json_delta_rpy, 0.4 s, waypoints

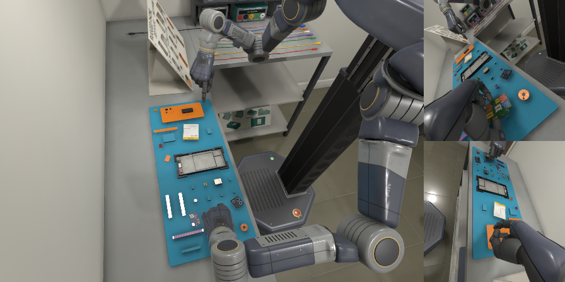R 374 -229 894, -11 -15 -98, 56 81 -19, 0, tips 33 78 94, 29 110 121, 5 40 64, -10 37 59, -22 38 55. L 449 292 823, 0 0 -100, 14 99 0, 22, tips 16 -20 107, 17 -72 108, 7 -43 67, -10 -41 60, -22 -41 54. Base. Camera 553 447 1518, -18 -55 -82, -97 24 5

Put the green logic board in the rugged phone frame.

{"right": {"position": {"x": 0.0, "y": 0.1, "z": 0.0}, "thumb": {"thumb_x": 0.1, "thumb_y": 0.0, "thumb_z": 0.4}, "index": {"index_x": 0.1, "index_y": -0.6, "index_z": -0.1}, "middle": {"middle_x": -0.3, "middle_y": -0.8, "middle_z": -0.1}, "ring": {"ring_x": 0.0, "ring_y": 0.1, "ring_z": -0.2}, "little": {"little_x": -0.3, "little_y": -0.2, "little_z": 0.8}}, "left": {"position": {"x": 7.1, "y": -29.4, "z": 4.8}, "rotation": {"roll": -0.7, "pitch": 0.2, "yaw": 12.5}, "grip": 0.19, "thumb": {"thumb_x": -0.2, "thumb_y": -2.3, "thumb_z": -1.0}, "index": {"index_x": 0.2, "index_y": 2.9, "index_z": -0.7}, "middle": {"middle_x": 0.0, "middle_y": -1.0, "middle_z": -0.8}, "ring": {"ring_x": -0.1, "ring_y": -0.2, "ring_z": -0.1}, "little": {"little_x": 0.3, "little_y": 0.0, "little_z": -0.1}}, "base": {"forward": 0.1, "left": 0.1, "turn_left": 0.0}}
